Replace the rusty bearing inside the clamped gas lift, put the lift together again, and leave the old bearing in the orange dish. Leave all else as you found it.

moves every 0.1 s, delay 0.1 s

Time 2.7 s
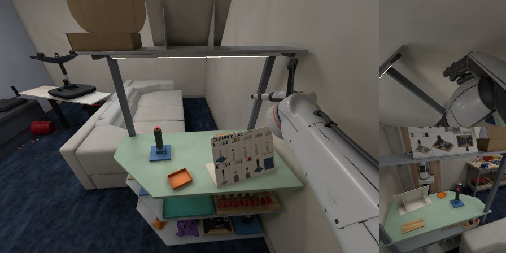C534 R584554381491529595600504509136t521485675i530648677m506649678r482650673l460647646e535545215

hold
Ri499500500m500497500
Ri497500500m500473498r500485502l500497502
Ri494500500m501438479r501441491l502469509
Ri493500499m502425446r502417458l509424494
Rm503448440r503433425l510416453
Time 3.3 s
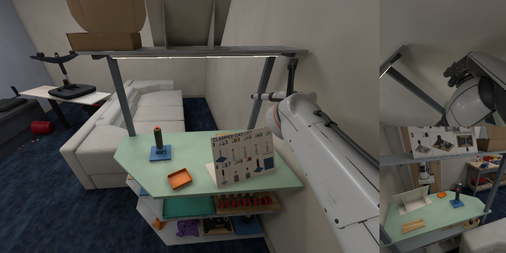C534 R584554381491529595600504509125t521485675i526648677m506613672r482623674l461636651e535545215

Rm502480460r502472437l506450436
Rl501488454
Rm500499492l500502481
Ri500501500m500500494r500500497
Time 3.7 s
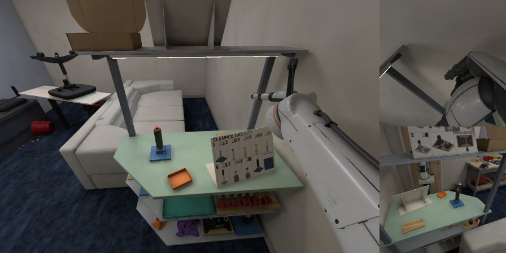C534 R584554381491529595600504509097t521484675i522643678m509562612r485557596l469554592e535546215

Rt500506501i500496500l501501496
R500499500t500511501i500490500
Rt500514501i500488500
Rt500513500i500489500
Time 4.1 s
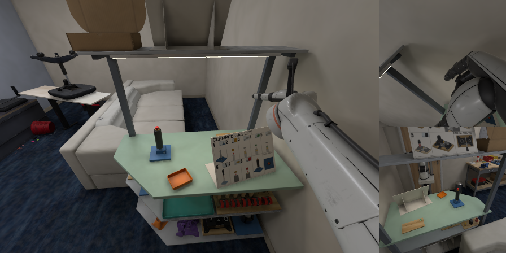C534 R584553381491529595600504509083t522493676i522635678m509562606r485557593l470555585e535545215

Rt500512500i500488500
Rt500512500i500489500
Rt500512500i500489500
Rt500511500i500488500
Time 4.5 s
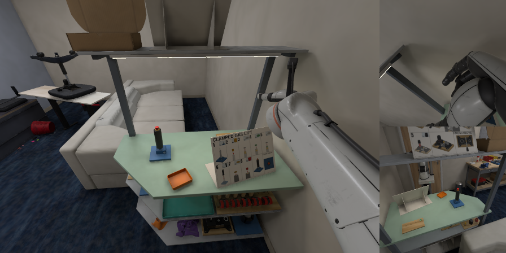C534 R584553381491529595600504509060t522510677i522620678m509562606r485557593l470555585e535545215

Rt500510500i500488500 B501501502
Rt500510500i500488500 B503507511
Rt500510500i500494500 B507515526
Rt500510500i500495500 B511524540
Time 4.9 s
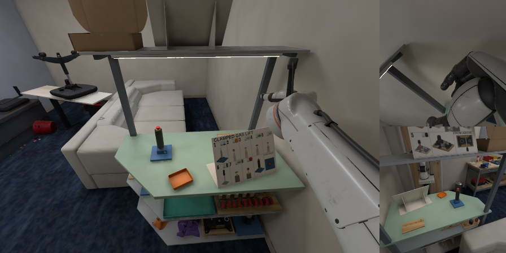C534 R584553381490529595600504509038t522523677i522604678m509562606r485557593l470555585e533546216

Rt500499500 B514532553
Rt501510498i501485497m500500497r500501498l501500498 B516537562
R499499500t500503500i499497500m500500499r500500501l501500500 B518541568
Rt500504500m500500501r500500501 B518543571
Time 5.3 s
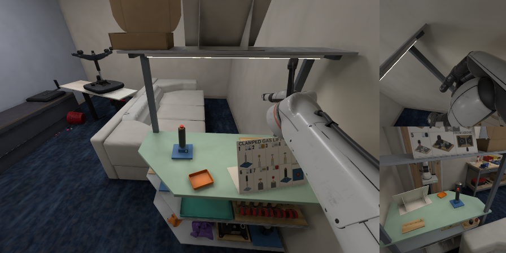C534 R584553381490529595600504509029t522529676i522598678m509562605r486557593l470555584e535546215

Rt500505499i500496499m500500501r500501500l500500499 B518542570
Rt499500500i500502500m500500501r500501500l500500499 B517539567
Rr500500501l500500501 B515534559
Rl500500501 B511527546
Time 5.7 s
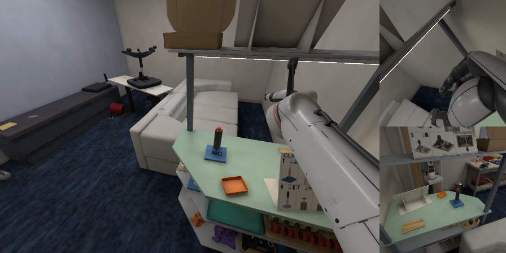C534 R584553381491529595600504508023t522535676i522597678m509562605r486557593l470555584e534545216

Ri499501500 B508519533
B505510518
Rl501500500
hold
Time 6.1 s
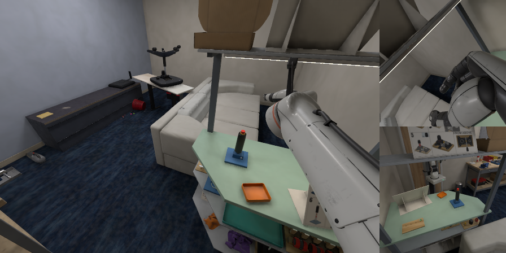C534 R584553381491529595600504508026t521533676i521599678m509562606r486557594l469555585e536545215

hold
hold
hold
R500502500
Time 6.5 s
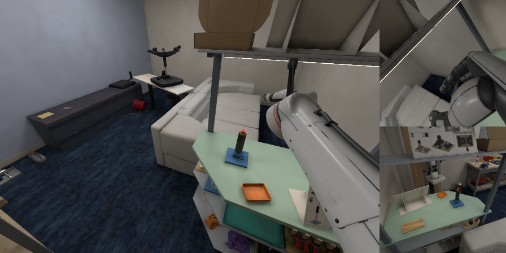C534 R584553381491529595600504509026t521533676i521599678m509562606r486557594l470555585e535545215

R500508500e500508500
R500516500e500517500
R501523500e500522500
R501526500e500521500
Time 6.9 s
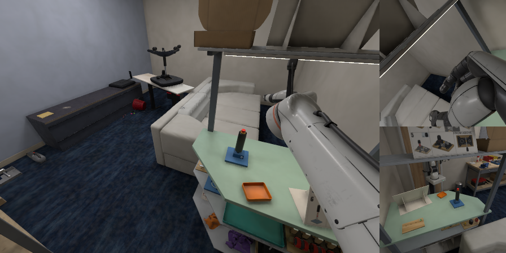C534 R584554381491529595600504509026t521533676i521599678m509562606r486557594l470555585e535546215

R500523500e500520500
R500520500e500520500
R500518500e500520500
R501516500e500520500
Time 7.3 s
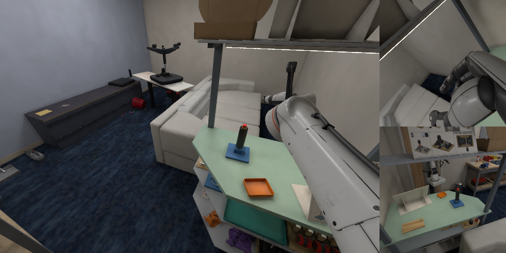C534 R584555381491529595600504509026t521533676i521599678m509562606r486557594l470555585e535546215

R501511500e500517500
hold
hold
hold
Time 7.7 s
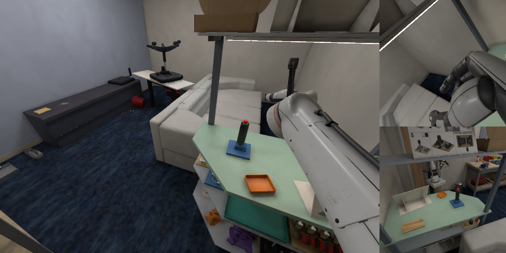C534 R584553381491529595600504509026t521533676i521599678m509562606r486557594l470555585e535545215

hold
R500500500
R500503502499501500500
R499509506498502500500
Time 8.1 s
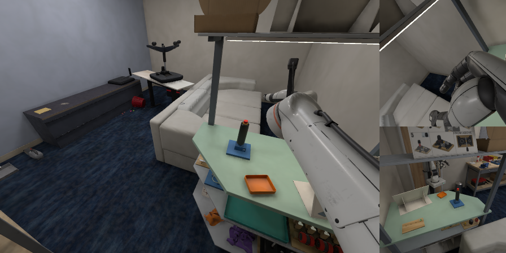C534 R584553381491529595600504508026t521533676i521599678m509562606r486557594l470555585e535545215

R498518512497503500500
R498526517496503500500
R497533521495504500500
R497537524494506500500
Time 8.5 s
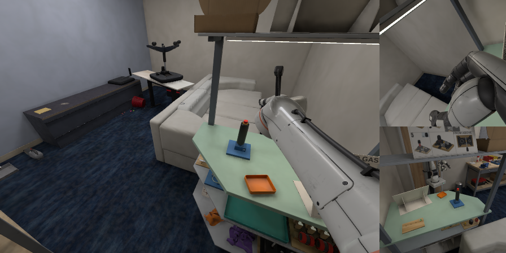C534 R583565389496535594600504503026t521533676i521599678m509562606r486557594l470555585e540542224

R497539526493506499500
R496540526493506499500
R496540526493506500500
R496539525494506500500
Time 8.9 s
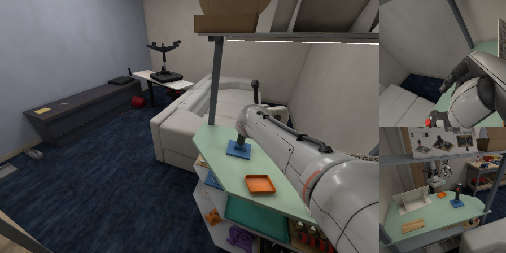C534 R582583400505545589600503493026t521533676i521599678m509562606r486557594l470555585e543537241

R497539526494506500500
R497539526493506499500
R497537525493505499500
R498531522495504500500
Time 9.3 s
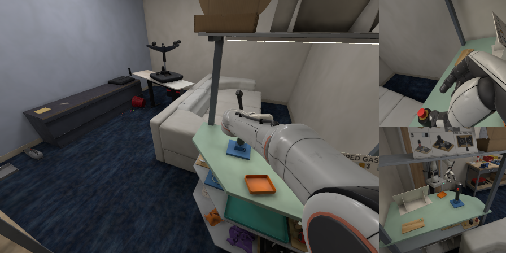C534 R581600411514553583599500484026t521533676i521599678m509562606r486557594l470555585e543537262

R499523519497503500500
R501514515
R502507510500501500500
R502501504
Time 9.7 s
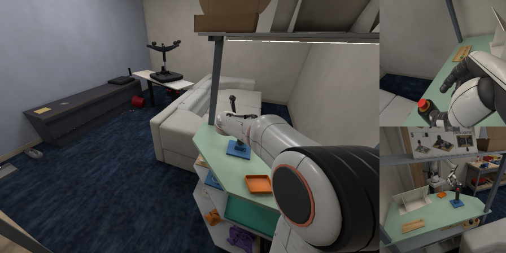C534 R580608418516556581598500481026t521533676i521599678m509562606r486557594l470555585e543538272

hold
hold
hold
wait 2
R500499498
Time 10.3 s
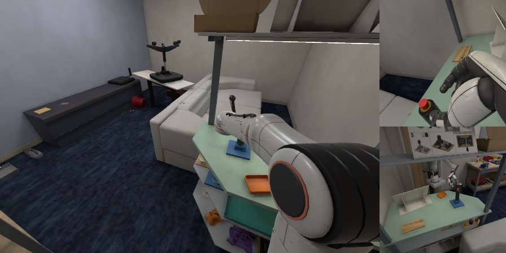C534 R581608418517556581598500480026t521533676i521599678m509562606r486557594l470555585e543539274

hold
hold
hold
R502502507
R502505516
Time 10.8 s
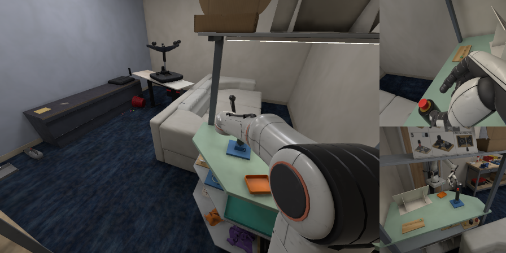C534 R581608418517556581598500480026t521533676i521599678m509562606r486557594l470555585e543539274

R503508524
R503509527
R503507523
R502505516
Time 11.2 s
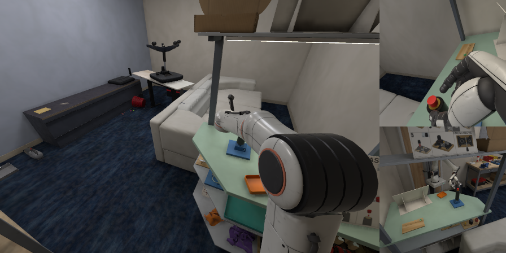C534 R582612429517556581598500480026t521533676i521599678m509562606r486557594l470555585e542543286

R501501507
hold
hold
hold
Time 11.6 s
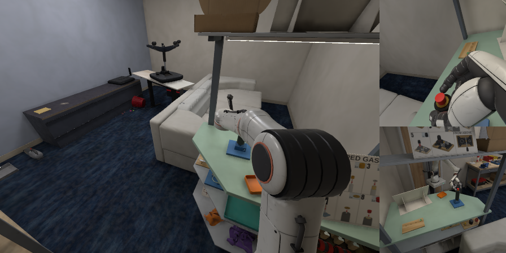C534 R582613432517556581598500480026t521533676i521599678m509562606r486557594l470555585e542543288

Rt500502500i500498500
Rt500504500i500495500
Rt500504500
Rt500504500i500495500
Rt500503500i500495500
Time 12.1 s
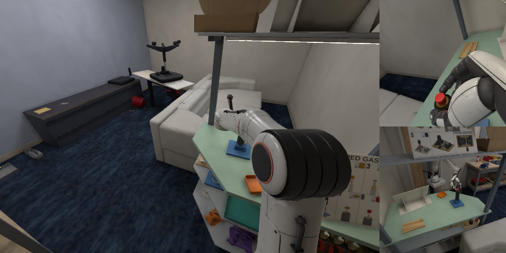C534 R582613432517556581598500480020t521537676i522595678m509561605r486557594l470555585e542543288

Rt500503500i500495500
Rt500503501i499500500
Rt500503500
Rt500504500
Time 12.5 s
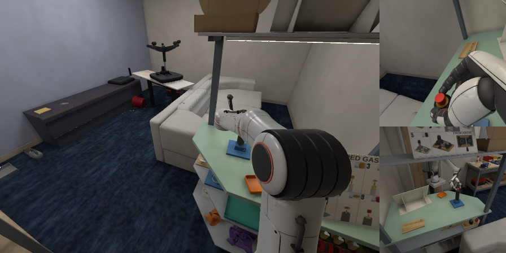C534 R582613432517556581598500480016t521540677i521593679m509561605r486557594l470555585e542543288

Rt500505500
hold
Rt500504500
Rt500505500i501500500m499500500
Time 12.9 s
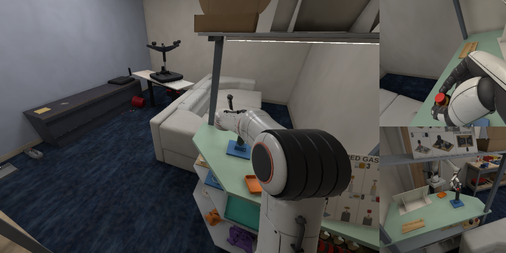C534 R582613432517556581598500480011t522545677i521594678m509562606r486557594l470555585e542543288

hold
Rt500504500
Rt500504500
Rt500505500
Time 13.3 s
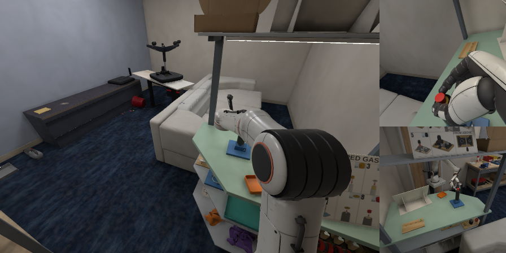C534 R582613432517556581598500480006t522550677i522594679m508562606r486557594l470555585e542543288

Rt500502499i500495499m500500499r500500499l500500499
Rt500505498i500491498m501500496r500500496l500500496
Ri500491498m501499495l501501496
Rt500507498i500491498m500500495r500500496l501501496
Rt501508498i501492498m500500495r500500496l501501496
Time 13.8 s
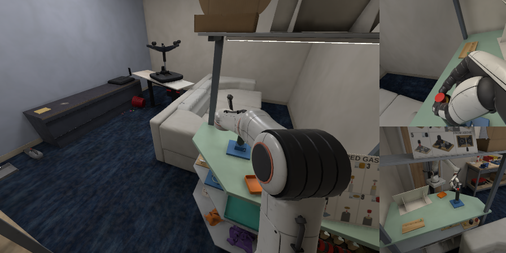C534 R582613432517556581598500480004t521551677i521592678m509562601r486557590l470556581e542543288

Rm500500496r500500496
R500500498m500500496r500501496l501501497
R500501498m500500496r500501496l500501497
R500502499m500500496r500501496l500501497
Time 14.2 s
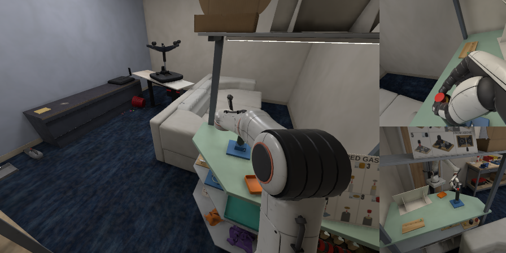C534 R582613432517556581598500480004t522552677i522592678m509562596r486557585l470557577e542543288

R500503499t499504499i500495499m500501496l500501497
Rt499505498i500494499r499502499l500501499
Rt500506498r499502499
Rt500507497i501492498m500501499
Rt500508498i501491498m500501499r500502498l500500499
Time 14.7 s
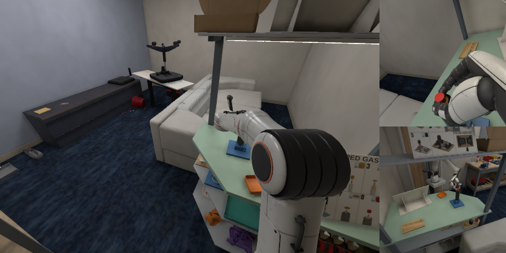C534 R582613432517555582598500480004t522552677i522592678m509563591r486559582l469559574e542543288

Rt500513496i501487496r500501499
Rt501524491i503476492m500499501r500500501l501500501
Rt504536485i506464486r500500501l501500501
Ri506465486m500500499r500500499l501500500
Rt503535485r500501498l500500499
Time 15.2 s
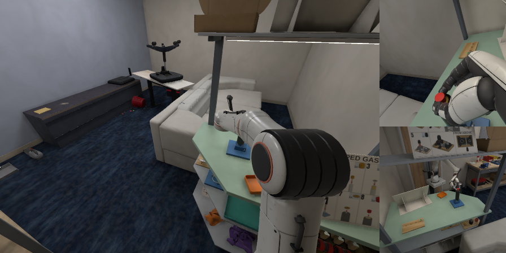C534 R582613432517555582598499480003t522553676i522590678m509563591r486560582l469559574e542543288

R500500499l500501498
R500499498i506467487
R500497498
R500495498
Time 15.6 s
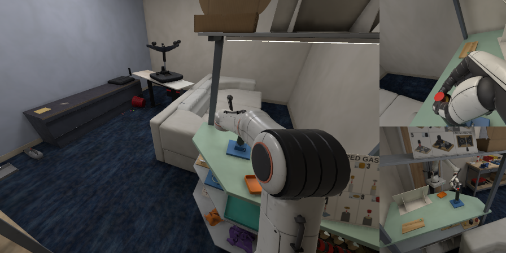C534 R582613432517555582598500480002t522553676i522589677m509563590r486561580l469560572e542543288

R500492498
R500491498
R499492498
R500494499
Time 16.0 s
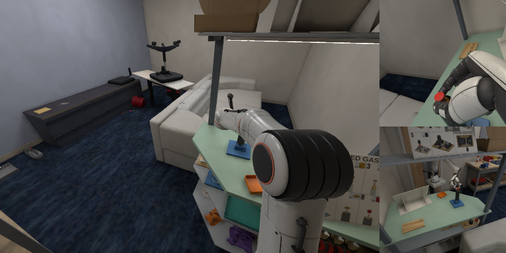C534 R582611432517556581598500480001t521554676i522589677m509563590r486561580l469560572e542543287

R500494500
R501494499
R501493499
R501492499
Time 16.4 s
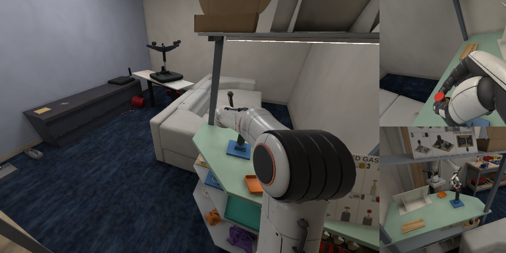C534 R582608432517556581598500480001t521554676i522589677m509563590r486561580l469560572e543543286

R500493499
R500494498
hold
hold
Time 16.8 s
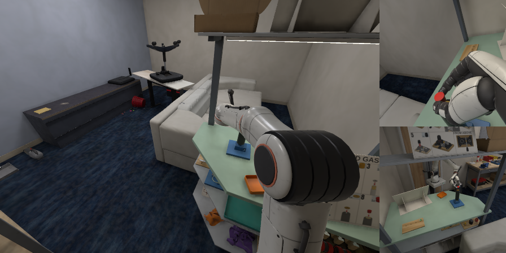C534 R582606432517556581598500480001t521554676i522589677m509563590r486561580l469560572e543542286

hold
R492496500499500500500t503531487i505470489m500501499r499500499
R482492501t502524490i504477492
R471491502499502500500t501519493i503481494
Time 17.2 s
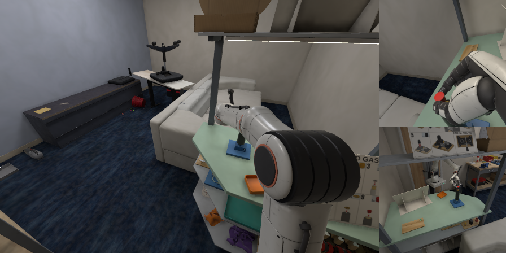C534 R581605432516556581598500480001t521554676i522589677m509564589r486561580l469560572e542542286

R464496503498502501500t501516494i502484495
R460509504498502501500t501514495i502486496
R462523503498503501500t501513496i502488497
R472537502498503501500t501512496i502490497
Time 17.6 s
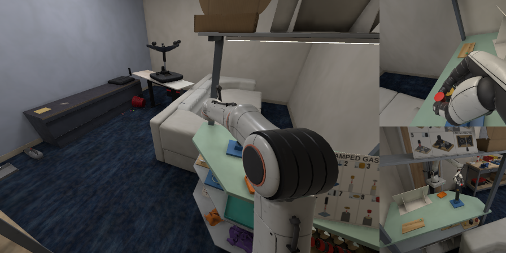C534 R566605433518558579597500477002t521553676i522589677m510564589r485561579l469560572e538544289

R482543502498502501500t501511497i501490498
R486547501498502501500t501510497i501491498
R485547500498502501500
R484545499497503501500
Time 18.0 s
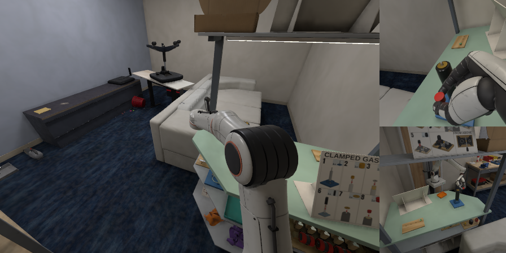C534 R555626434521561576596500473003t521553676i522590678m510564589r485561579l468560572e532551301

R483545499496504502500t501509497
R482546499495505502500i501491497
R483544499495505502500i501491498
R483542499495505502500
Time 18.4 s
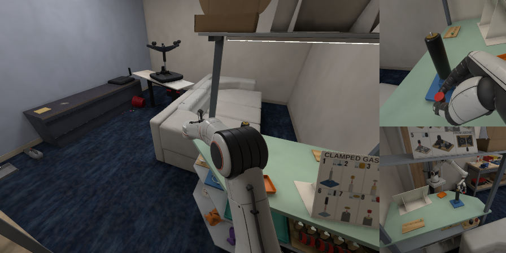C534 R548646434525566571594500466003t521553676i522590678m510564589r485561579l468560572e526560311

R485539499496504502500i501492498
R490532499497503501500
R496524499
R499517499499500501500
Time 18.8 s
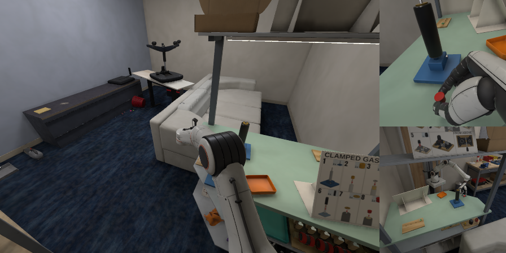C534 R542661434528570566592500461003t521553676i522590678m510564589r485561579l468560572e522568317

R501511499
R501504499
hold
hold
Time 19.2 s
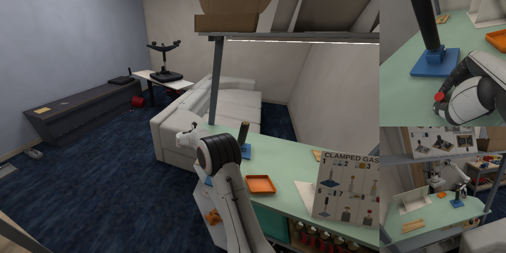C534 R542667434528571565592500460003t521553676i522590678m510564589r485561579l468560572e521570319

R501499499
Rt501506498i501494498
Rt500502500i500498500
Rt500499500i500501500
Rt500499500i500501500
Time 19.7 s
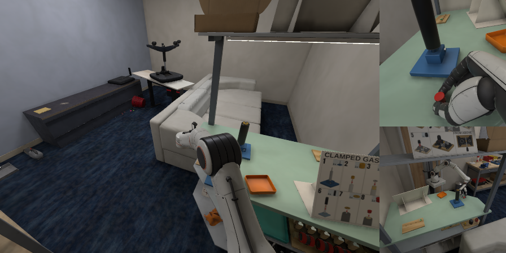C534 R542667434528571565592500461004t521552676i522591678m510564589r485561579l468560572e521570319

Rt500498500i500502500
Rt500498500i500502500
Rt500493500i500505500m500499502r500499502l500499502
Rt500488500i500505500m500499508
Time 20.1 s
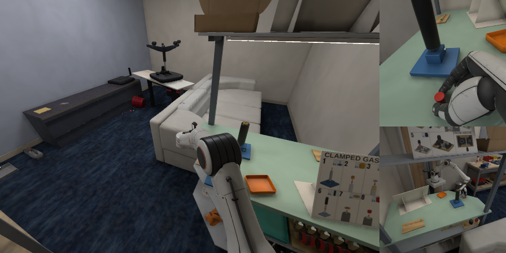C534 R542667434528571565592500461008t521550676i522594678m510564589r485561579l468560572e521570319

Rt500489500m499499508r501497508l501498505
Ri499500500m499500509r500498506l502497508
Ri499498500m500500504r500499504l501499505
Rm500500503r500500503l500501504
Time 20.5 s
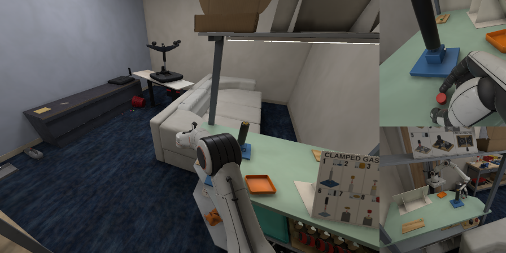C534 R542667434528571565592500461021t521538676i522598678m509563599r486558587l469556580e521570319

Ri500498500m500500503r500500503l500500502
Rr500500503l500500502
Rm500500503r500500503l501499502
Rm500500503r500500503
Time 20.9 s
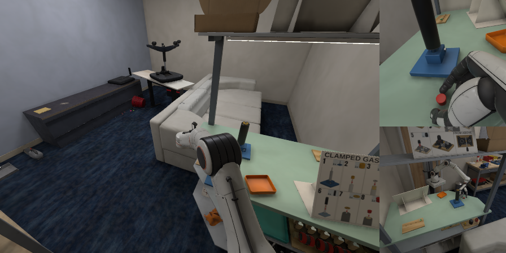C534 R542667434528571565592500461021t521538676i521597678m509563602r486558590l469557582e521570319

R500498498t500496501i500503500
R499491495t500490501i500508500m500500502r500500502l501499501
R498482491t501487500i500512500
R503470487
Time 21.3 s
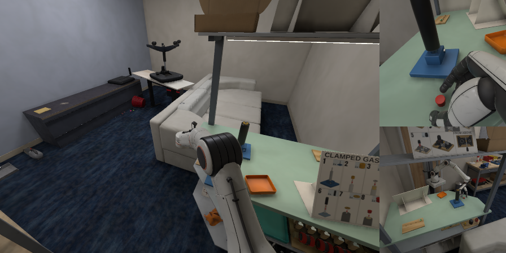C534 R541663432528571565592500461034t521528677i522605678m509562605r486557594l470555585e522567317

R510463484t500495500
R521460485t500499500i500501500
R529460487
R534460488
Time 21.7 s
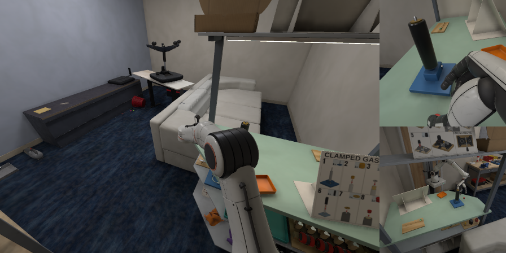C534 R547649427528571565592500461041t521524677i522609678m509562605r486557594l470555585e525559310

R533461488
R533460488500500499500
R533460488501499499500
R534461490503498499500
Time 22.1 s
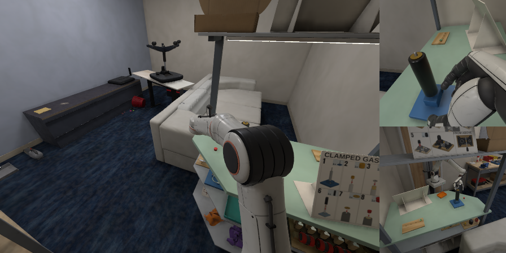C534 R562632422527571565592500462041t522524677i522609678m509562605r486557594l470555585e533549298

R534462492504497499500
R532468495506493498500
R528472498509490497500
R521476495509490496500
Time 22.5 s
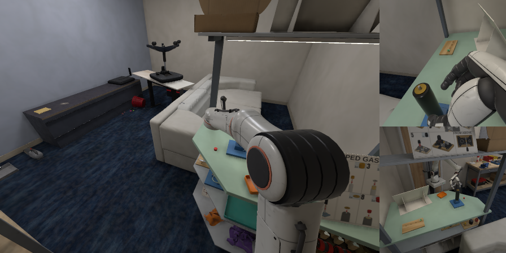C534 R576617420522565573596501470041t522524677i522609678m509562605r486557594l470555585e540543286

R515478492508492497500
R509486495505495498500
R504496500
R502501502
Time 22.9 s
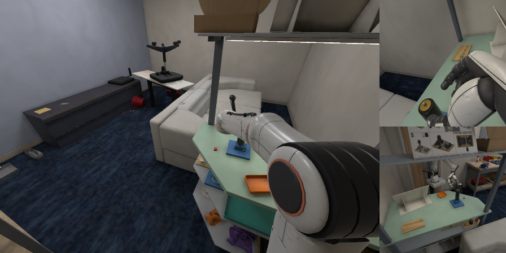C534 R581609419516558580598500481041t522524677i522609678m509562605r486557594l470555585e543539275

hold
hold
hold
R501506506
R503512513
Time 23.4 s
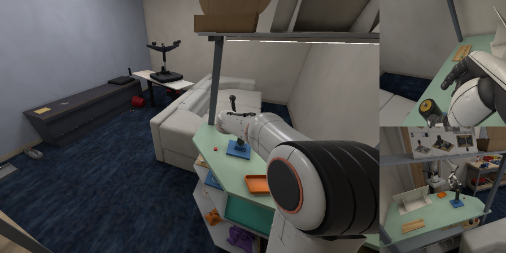C534 R581609420516557580598500480041t522524677i522609678m509562605r486557594l470555585e543539276

R505518520
R505520523
R504518519
R503512512
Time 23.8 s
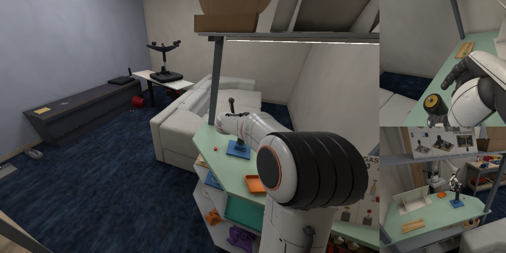C534 R583618429516558580598500480041t522524677i522609678m509562605r486557594l470555585e543543288

R502505505
hold
R500498499
hold
